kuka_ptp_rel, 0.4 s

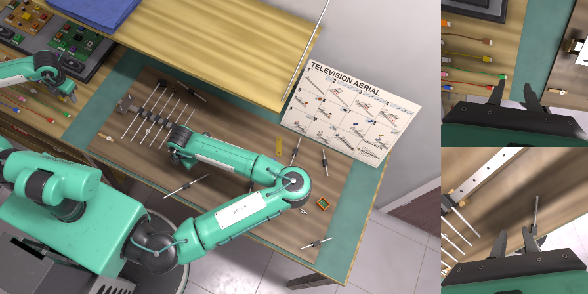R joints 103 40 -104 134 -86 79 115, 390 -129 95, 0 0 -100, -40 -92 0, 32. L joints 89 82 -83 130 -87 93 -132, 412 383 122, 1 0 -100, 1 -100 0, 40. Torso joints 565. Base. Camera 7 -413 1343, 37 15 -92, 45 -89 4

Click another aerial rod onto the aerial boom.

R: PTP_REL {A1 -1.16, A2 5.77, A3 -1.64, A4 8.35, A5 -3.80, A6 -0.33, A7 11.02}
L: PTP_REL {A1 -0.05, A2 -0.06, A3 -0.04, A4 -0.13, A5 -0.03, A6 -0.03, A7 -0.08}
